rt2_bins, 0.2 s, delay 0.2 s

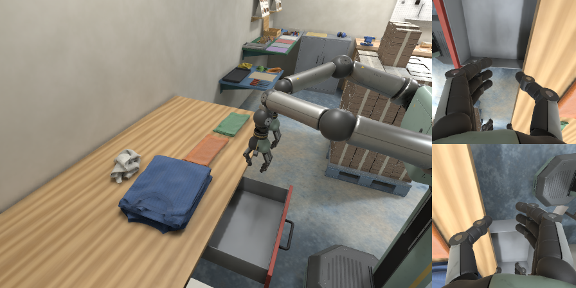R 651 -97 954, -2 -1 -100, -100 3 2, 42, tips 0 -31 145, 23 29 147, 0 29 147, -23 29 147. L 658 100 953, -2 0 -100, 100 -4 -2, 41, tips 0 30 145, 23 -29 147, 0 -29 147, -23 -29 147. Base. Camera 531 983 1635, 29 -78 -55, -93 -36 3

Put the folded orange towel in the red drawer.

0 129 128 127 129 129 128 169 128 128 128 128 128 128 128 128 128 128 128 128 130 128 127 128 128 128 171 128 128 128 128 128 128 128 128 128 128 128 128 149 128 127
